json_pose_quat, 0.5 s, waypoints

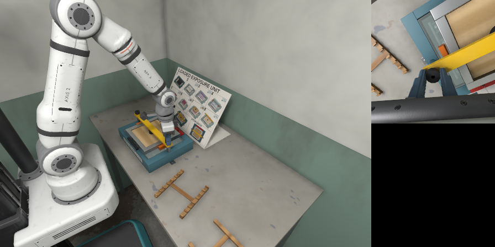R 440 33 123, 0 0 -100, 29 96 0, 24. Base. Camera 164 -589 735, 40 68 -61, 86 -52 -1
{"arm": {"position": [0.440, 0.033, 0.123], "rotation": [0.001, 0.146, 0.989, -0.001], "gripper": 0.024}, "base": [0.000, 0.000, 0.000]}

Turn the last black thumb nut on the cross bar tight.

{"arm": {"position": [0.441, 0.033, 0.123], "rotation": [0.000, 0.648, 0.762, -0.001], "gripper": 0.000}}
